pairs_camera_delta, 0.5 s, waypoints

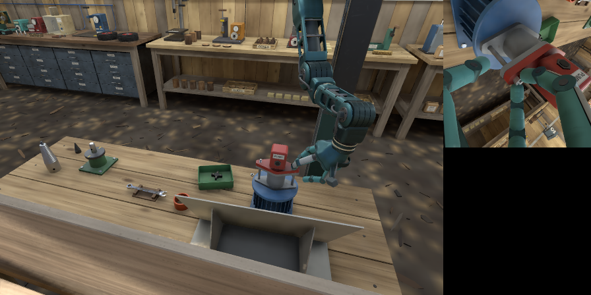R 243 61 778, -55 36 76, -57 -82 -3, 33, tips 0 -47 153, 12 7 152, -13 7 153. Base. Camera 692, -1 -83 -56

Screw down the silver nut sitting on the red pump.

position x=-4 y=-7 z=-7 rotation rx=+0.3 ry=+21.6 rz=+14.3 grip=-9 thumb thumb_x=+0 thumb_y=+0 thumb_z=+1 index index_x=-4 index_y=-2 index_z=-1 middle middle_x=+7 middle_y=-4 middle_z=-5 | base forward=+0 left=+0 turn_left=+0.0
